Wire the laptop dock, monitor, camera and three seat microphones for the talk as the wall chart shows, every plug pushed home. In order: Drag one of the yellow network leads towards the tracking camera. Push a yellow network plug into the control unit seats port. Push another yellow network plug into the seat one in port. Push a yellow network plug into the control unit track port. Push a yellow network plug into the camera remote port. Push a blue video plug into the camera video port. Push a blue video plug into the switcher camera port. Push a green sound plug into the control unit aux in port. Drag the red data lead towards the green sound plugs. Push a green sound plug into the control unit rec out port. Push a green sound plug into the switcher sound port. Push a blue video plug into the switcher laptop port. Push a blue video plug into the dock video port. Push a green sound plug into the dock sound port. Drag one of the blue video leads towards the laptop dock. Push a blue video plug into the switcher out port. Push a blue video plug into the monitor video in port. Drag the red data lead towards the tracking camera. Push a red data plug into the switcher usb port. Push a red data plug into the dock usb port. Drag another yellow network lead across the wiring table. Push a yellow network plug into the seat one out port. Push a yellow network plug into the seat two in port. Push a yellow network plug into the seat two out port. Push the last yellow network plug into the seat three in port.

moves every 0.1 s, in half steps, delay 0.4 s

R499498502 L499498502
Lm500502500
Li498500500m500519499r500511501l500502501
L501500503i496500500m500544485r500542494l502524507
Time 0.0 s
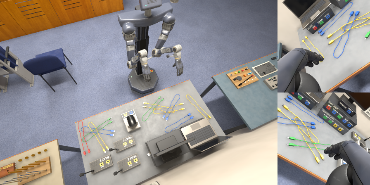C565 R522801439500600500533500406096t515488623i521606624m504606625r487607622l472604602e481816485 L598812461500600500467500594096t515512623i521394624m504394625r487393622l472396602e551814523

Li495500500m501555462r502564467l506554496
Lm502542456r503552448l507561468
Li498500500m502518468r502524456l504538454
Ll502512463
Lm501501494r500500495l500500483
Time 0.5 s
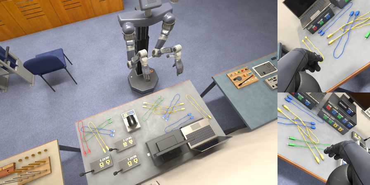C565 R522801439500600500533500406096t515488623i521606624m504606625r487607622l472604602e481816485 L598812461500600500467500594081t515512623i517394624m504438610r488436614l474422609e551814523

Lm500500496r500499495l501500494
Rm500498500 Lr500500498
Ri498500500m500481499r500489501l500498501 Lm500500498r500500498
Ri496500500m500456485r500458494l502476507 Lr500500498
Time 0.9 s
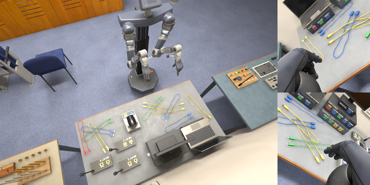C565 R522801439500600500533500406096t515488623i521606624m504606625r487607622l472604602e481816485 L598812461500600500467500594072t515512623i516395624m506456578r490460571l478461563e551814523

Ri495500500m502444462r502436467l506446496 Lr500500498
Rm502458456r503449447l507439468
Ri498500500m502482468r502476456l504462454
Rl502488463
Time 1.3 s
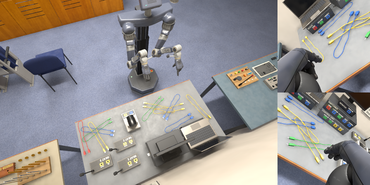C565 R522801439500600500533500406092t515488623i519606624m504585623r487591622l472598605e481816485 L598812461500600500467500594072t515512623i516394624m506456574r490460567l479461560e551814523

Rm500499494l500500483
Rm500500496r500501495l501500494
Rr500500498 L499498502
Rm500500498r500500498 L502494501498498499500
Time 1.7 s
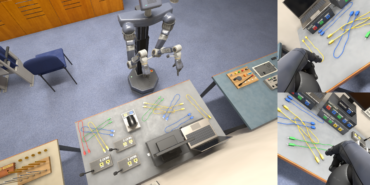C565 R522801439500600500533500406071t515488623i516604624m506544580r490540572l478538570e481816485 L598812461500600500467500594072t515512623i516394624m506456574r490460566l479461559e551814523

Rr500500498 L507490498496498501500
Rr500500498 L510484495493496502500e510498489
L516476491491494501500e515496486
L523468489489492502500e519494481
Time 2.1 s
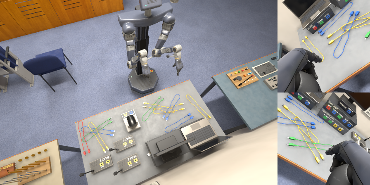C565 R522801439500600500533500406072t515488623i516605624m506544575r490540568l479539560e481816485 L598812461500600500466500594072t515512623i516394624m506456574r490460566l479461559e551814523

L527462488485490501500e522492480
L530456487482488502500e525492477
L536448487480488502500e530490475
L543442487478486501500e537488473
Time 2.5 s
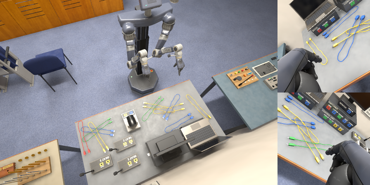C565 R522801439500600500533500406072t515488623i516605624m506544574r490540566l479539559e481816485 L601808459499600495463505593072t515512623i516394624m506456574r490460566l479461559e552813521

L548434489477486500500e543488473
L551428493475484500500e550486473
L556422497473484497500e554486474
L559416502473484497500e562484475
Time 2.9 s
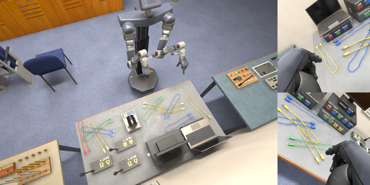C565 R522801439500600500533500406072t515488623i516605624m506544574r490540566l479539559e481816485 L608798455499598481455516588072t515512623i516394624m506456574r490460566l479461559e558811516

L561412507472482496500e569482480
L563410514472482494500e573482485
L565406521473482493500e580480490
L563402526472484490500e586478496
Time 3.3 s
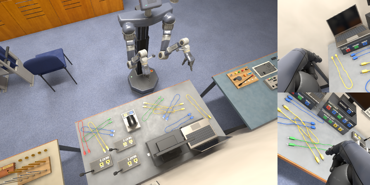C565 R522801439500600500533500406072t515488623i516605624m506544574r490540566l479539559e481816485 L622779453504592461444534576072t515512623i516394624m506456574r490460566l479461559e572807509

L560404534472484488500e587478505
L556406541475484487500e590478515
L551410543477484486500e593476524
L547414546480484484500e594474533
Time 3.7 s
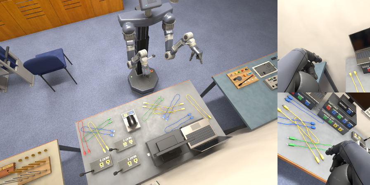C565 R522801439500600500533500406072t515488623i516605624m506544574r490540566l479539559e481816485 L634761455513583447438549561072t515512623i516394624m506456574r490460566l479461559e584804506

L542420551484486484500e593472543
L535428551486486485500e590472553
L531438549489486483500e584472563
L528448548493488485500e580472573
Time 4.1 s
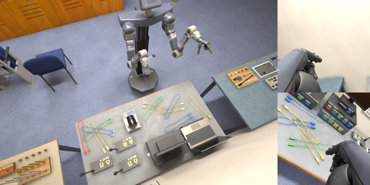C565 R522801439500600500533500406072t515488623i516605624m506544574r490540566l479539559e481816485 L648738464531569435438566541072t515512623i516394624m506456574r490460566l479461559e610797511

L522458546496490486500e573470581
L518468540500492489500e565470586
L513482534501494492500e555470591
L509498529504496495500e546472597
